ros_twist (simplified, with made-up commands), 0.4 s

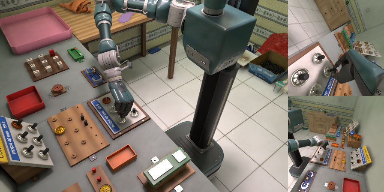R 441 -25 58, 33 14 -93, -23 97 7, 2, tips 15 34 124, 16 56 125, 7 45 63, -10 43 56, -22 42 50. Base. Camera 680 524 765, -37 -59 -71, -84 54 0

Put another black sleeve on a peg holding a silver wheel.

twist: {linear: {x: 0.000, y: -0.001, z: -0.006}, angular: {x: 0.00, y: 0.00, z: 0.00}}
gripper: {position: 0.000}
thumb: {thumb_x: 0.000, thumb_y: 0.000, thumb_z: 0.000}
index: {index_x: 0.000, index_y: 0.000, index_z: 0.000}
middle: {middle_x: 0.000, middle_y: 0.000, middle_z: 0.000}
ring: {ring_x: 0.000, ring_y: 0.000, ring_z: 0.000}
little: {little_x: 0.000, little_y: 0.000, little_z: 0.000}
cmd_vel: {linear: {x: 0.000, y: 0.000}, angular: {z: 0.000}}
